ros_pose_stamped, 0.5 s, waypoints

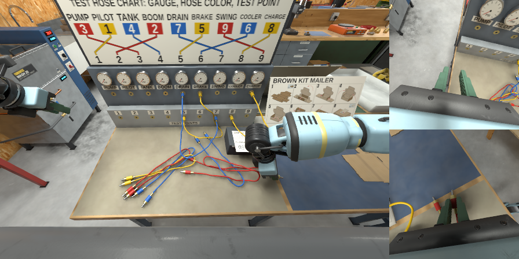R 376 -298 52, -15 -53 -83, -96 27 1, 14. L 500 440 259, 57 1 -82, 0 -100 -1, 27. Base. Head 0 47. Camera 144 0 548, 68 0 -73, 0 -100 0
right_pose: {position: {x: 0.3761, y: -0.2981, z: 0.0523}, orientation: {x: 0.580, y: -0.761, z: 0.174, w: 0.233}}
right_gripper: {position: 0.0135}
left_pose: {position: {x: 0.5004, y: 0.4397, z: 0.2593}, orientation: {x: -0.955, y: 0.001, z: -0.297, w: 0.004}}
left_gripper: {position: 0.0266}
base: {forward: 0.0000, left: 0.0000, turn_left: 0.000}
head: {pan: 0.001, tilt: 0.819}

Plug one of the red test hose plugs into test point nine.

right_pose: {position: {x: 0.4056, y: -0.2159, z: 0.2181}, orientation: {x: 0.779, y: -0.571, z: 0.208, w: 0.152}}
right_gripper: {position: 0.0004}
left_pose: {position: {x: 0.5003, y: 0.4399, z: 0.2593}, orientation: {x: -0.955, y: 0.001, z: -0.297, w: 0.004}}
base: {forward: 0.0000, left: -0.0001, turn_left: 0.000}
head: {pan: 0.000, tilt: 0.818}
